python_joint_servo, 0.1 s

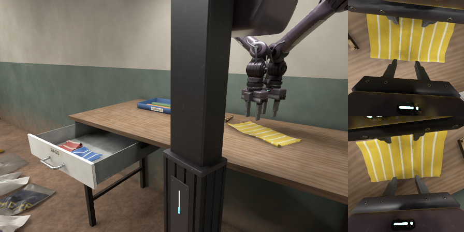R joints 84 -6 -128 70 -52 9 5, 439 40 942, -6 1 -100, 25 97 0, 49. L joints 80 19 -125 105 -54 -22 159, 339 67 941, 5 -1 -100, -25 -97 0, 49. Torso joints 944. Base. Camera -515 -378 1202, 62 73 -28, 76 -65 0
right.servo_j([1.459, -0.108, -2.242, 1.222, -0.908, 0.156, 0.089])
right.gripper.move(0.049)
left.servo_j([1.403, 0.328, -2.187, 1.839, -0.938, -0.376, 2.775])
left.gripper.move(0.049)
torso.move(0.944)
base.move(0.000, 0.000, 0.000)

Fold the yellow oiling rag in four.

right.servo_j([1.445, -0.116, -2.250, 1.200, -0.902, 0.158, 0.082])
right.gripper.move(0.052)
left.servo_j([1.384, 0.330, -2.182, 1.824, -0.934, -0.383, 2.759])
left.gripper.move(0.052)
